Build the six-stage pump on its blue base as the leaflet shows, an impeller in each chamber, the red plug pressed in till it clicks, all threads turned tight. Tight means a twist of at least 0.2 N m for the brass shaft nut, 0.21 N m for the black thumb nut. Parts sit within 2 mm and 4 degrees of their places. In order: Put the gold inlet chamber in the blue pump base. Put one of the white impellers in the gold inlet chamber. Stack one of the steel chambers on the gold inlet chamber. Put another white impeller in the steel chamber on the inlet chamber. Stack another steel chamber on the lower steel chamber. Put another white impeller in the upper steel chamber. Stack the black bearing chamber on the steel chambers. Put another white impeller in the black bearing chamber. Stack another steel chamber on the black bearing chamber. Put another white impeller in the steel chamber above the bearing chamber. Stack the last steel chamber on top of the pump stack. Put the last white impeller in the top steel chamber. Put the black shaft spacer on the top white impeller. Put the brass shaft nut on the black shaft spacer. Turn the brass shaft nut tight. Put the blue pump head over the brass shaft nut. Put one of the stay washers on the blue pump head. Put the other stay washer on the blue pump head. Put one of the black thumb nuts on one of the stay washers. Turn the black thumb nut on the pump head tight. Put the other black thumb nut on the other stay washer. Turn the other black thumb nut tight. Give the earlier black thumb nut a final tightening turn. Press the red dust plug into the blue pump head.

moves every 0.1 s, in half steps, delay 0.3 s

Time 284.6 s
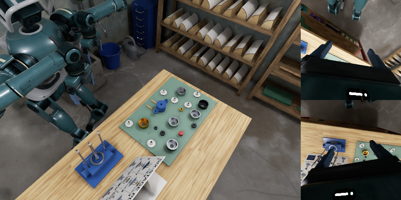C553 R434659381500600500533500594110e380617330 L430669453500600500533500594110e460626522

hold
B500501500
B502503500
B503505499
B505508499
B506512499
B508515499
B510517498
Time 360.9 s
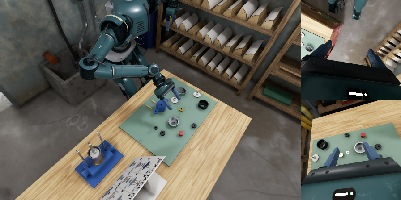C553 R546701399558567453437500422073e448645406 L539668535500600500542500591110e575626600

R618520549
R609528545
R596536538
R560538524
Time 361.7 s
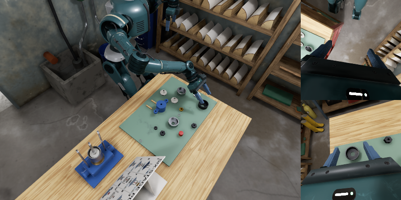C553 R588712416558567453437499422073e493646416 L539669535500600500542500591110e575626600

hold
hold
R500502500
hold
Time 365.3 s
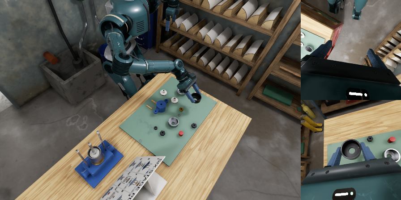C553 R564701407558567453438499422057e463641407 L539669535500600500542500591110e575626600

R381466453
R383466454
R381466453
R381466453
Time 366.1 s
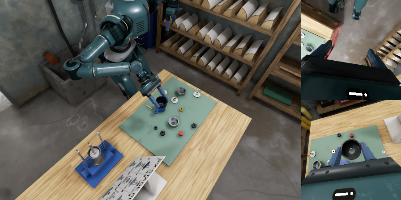C553 R515687389558567454438500422057e407663424 L539668535500600500542500591110e575626600

R379464453e460528561
R382464451e473528549
R382466449e481520539
R382468449e486510528
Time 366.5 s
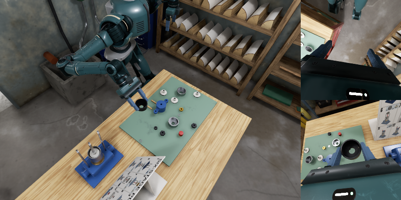C553 R490680379558567454438500422057e395670438 L539668535500600500542500591110e575626600

R383470444e491502514
R387474436e498496500
R393478427e505488485
R399482420e512480472
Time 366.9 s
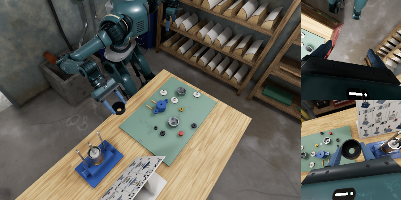C553 R465673369558567454438500422057e392673444 L539669535500600500542500591110e575626600

R408488418e518476463
R422492419500502500500
R444498436
R466500458
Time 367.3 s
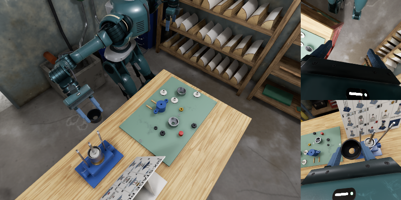C553 R445669355558567454438500422057e393670441 L539668535500600500542500591110e575626600

R484498478
hold
R500498498
hold
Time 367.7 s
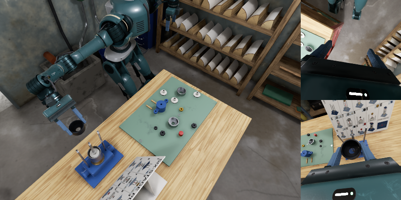C553 R432668341558567454437500422057e398664433 L539669535500600500542500591110e575626600

hold
R500500500
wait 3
R512500490
R528500477
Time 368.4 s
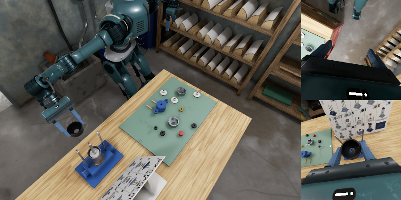C553 R432668340557567454437500422057e398664433 L539668535500600500542500591110e575626600

R550500460
R564506451e538484457
R552536460
R530568476
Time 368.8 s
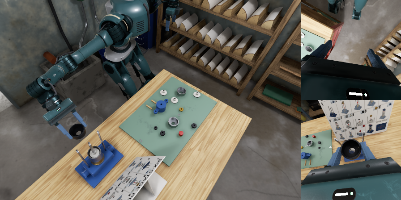C553 R437668336558568454437500422057e401662429 L539668535500600500542500591110e575626600

R508588492
R500590498e493530515
R500578502e495530513
R500556502
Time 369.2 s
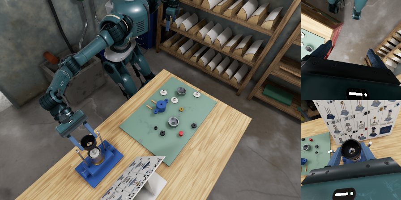C553 R445678330557568454437500422057e404662426 L539669535500600500542500591110e575626600

R498540502
R498528502
R500520502
R500514502
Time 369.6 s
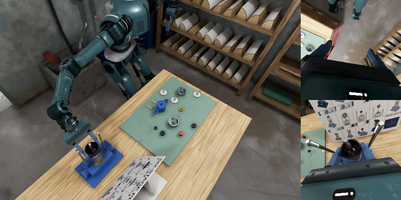C553 R445694330558567454437500422057e403668429 L539668535500600500542500591110e575626600

R500510500
hold
R500502500
hold
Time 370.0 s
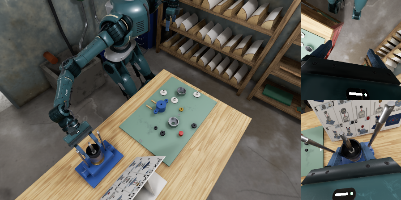C553 R445698330558567454437500422057e403669429 L539669535500600500542500591110e575626600

hold
R500502500500500500510
R500502500500500500509
R500502500
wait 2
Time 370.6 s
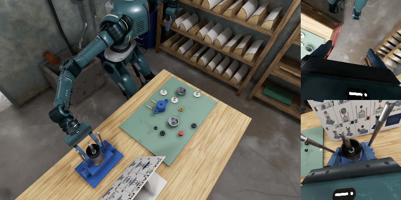C553 R445698330558567454437500422067e403669429 L539669535500600500542500591110e575626600

hold
R490488506
R478474516
R462454533
R454442549e467502538
R480446573e460510553
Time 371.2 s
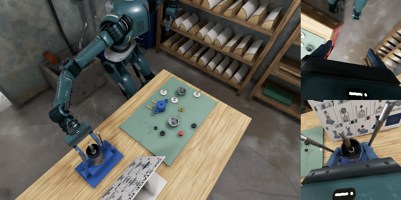C553 R444696331558567453437500422066e401669431 L539669535500600500542500591110e575626600

R517460592e457516564
R552480598e463518564
R577494597500500500463e474518554
R591506588e483514539
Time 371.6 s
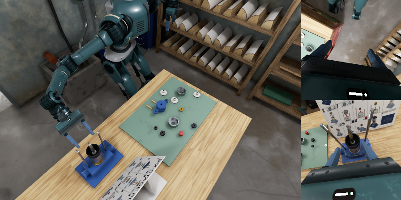C553 R437686341558567453437500422066e395669438 L538668535500600500542500591110e575626600

R599512581502502500500e490508525
R605516572502504498500e496502509
R608518567500504498500e501496496
R609520563500504498500e509494479
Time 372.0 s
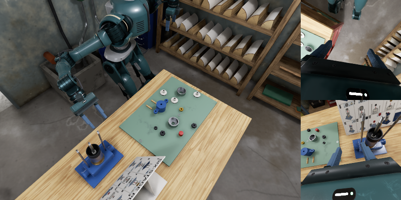C553 R454684363557567453436499423050e389673451 L539669535500600500542500591110e575626600

R609520563500506500500e516496467
R607520563500506500500e525492452
R607518563502506498500e534486438
R607520561502506498500e547482424
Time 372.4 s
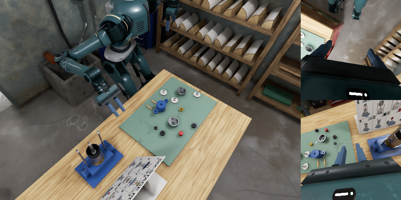C553 R474688375555567451434500425029e389672449 L539668535500600500542500591110e575626600

R605520560500506500500e562472413
R605518560500506500500e578456405
R607518563500506500500e601430397
R607518561500506498500e627404399
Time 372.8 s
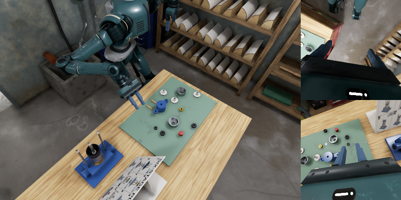C553 R497692389553567448430500428029e397670436 L539669535500600500542500591110e575626600

R607522563502506498500
R609522565502506498500
R607518563500506500500
R607518563502506500500
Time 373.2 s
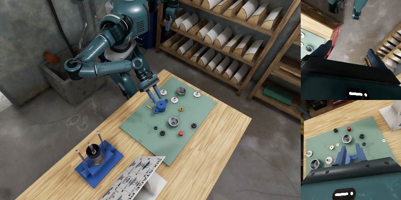C553 R522696403550567445427499432029e427651411 L539668535500600500542500591110e575626600

R607518563502506500500
R607518563500506500500e659480523
R607518563500506500500e651490540
R607518563500506500500e635500548
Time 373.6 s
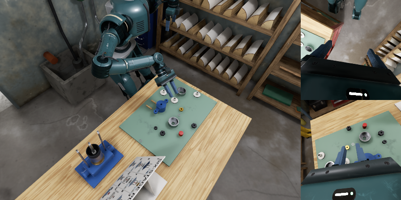C553 R545701416547567443423500436029e464641407 L539669535500600500542500591110e575626600

R603522562500504500500e622512558
R596530558500504498500e605520560
R583536549500504498500e584526555
R551538530e554526541
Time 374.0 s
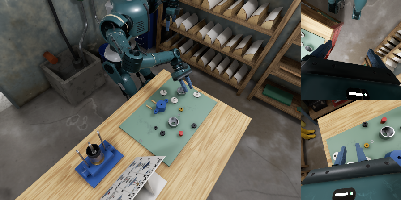C553 R565704427544567441421499439029e488640414 L539668535500600500542500591110e575626600

R520534513
R502522500
R500508498
hold
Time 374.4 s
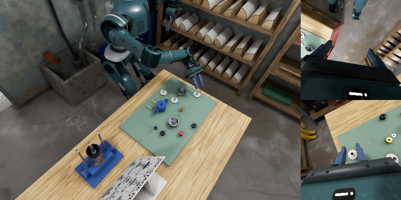C553 R582711437543567439419499442029e506644426 L539669535500600500542500591110e575626600

hold
R500500500
hold
hold
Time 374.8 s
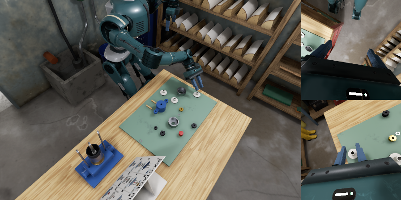C553 R582714437543567440419500441029e507646426 L539668535500600500542500591110e575626600

R502514500
R502528502500498500500
R502542502
R500548502500496500500
R500542500
R500532500
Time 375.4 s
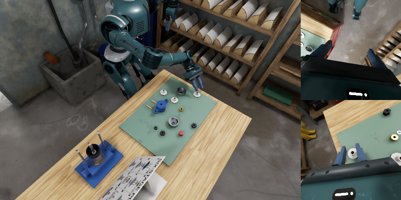C553 R582717438544567440419500441029e507648426 L539669535500600500542500591110e575626600

R500518500
R500508500500500500497
hold
R500500500500500500497
